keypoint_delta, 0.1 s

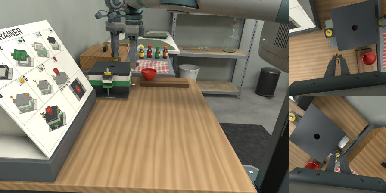R -146 274 1099, 0 100 0, -51 0 86, 16. L -41 260 884, 0 100 0, 8 0 100, 16. Base. Camera 406, 1 42 91, 100 -3 0

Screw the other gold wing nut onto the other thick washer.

R500503500496500509505499493 L466494495491500491504500509
